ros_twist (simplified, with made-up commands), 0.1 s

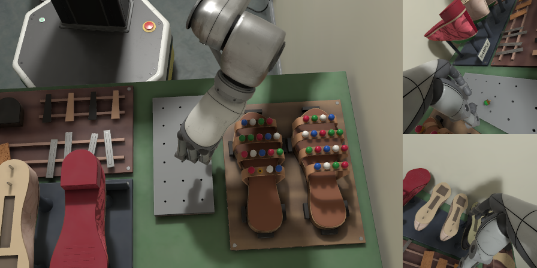R 630 55 301, 0 0 -100, 100 0 0, 104, tips 9 -10 133, 25 112 135, 7 113 135, -11 113 131. L 574 443 51, 5 -2 -100, -83 55 -5, 7, tips 17 -34 122, 18 -68 124, 7 -47 79, -10 -43 71. Base. Camera 862 483 839, -37 -5 -93, -9 100 -2

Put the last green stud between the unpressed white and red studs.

right_twist: {linear: {x: 0.000, y: 0.000, z: 0.000}, angular: {x: 0.00, y: 0.00, z: 0.00}}
right_gripper: {position: 0.104}
right_thumb: {thumb_x: 0.000, thumb_y: 0.000, thumb_z: 0.000}
right_index: {index_x: 0.000, index_y: 0.000, index_z: 0.000}
right_middle: {middle_x: 0.000, middle_y: 0.000, middle_z: 0.000}
right_ring: {ring_x: 0.000, ring_y: 0.000, ring_z: 0.000}
left_twist: {linear: {x: -0.010, y: -0.038, z: -0.030}, angular: {x: -0.02, y: -0.04, z: -0.31}}
left_gripper: {position: 0.007}
left_thumb: {thumb_x: 0.000, thumb_y: 0.000, thumb_z: 0.000}
left_index: {index_x: 0.000, index_y: 0.000, index_z: 0.000}
left_middle: {middle_x: 0.000, middle_y: 0.000, middle_z: 0.000}
left_ring: {ring_x: 0.000, ring_y: 0.000, ring_z: 0.000}
cmd_vel: {linear: {x: 0.000, y: 0.000}, angular: {z: 0.00}}
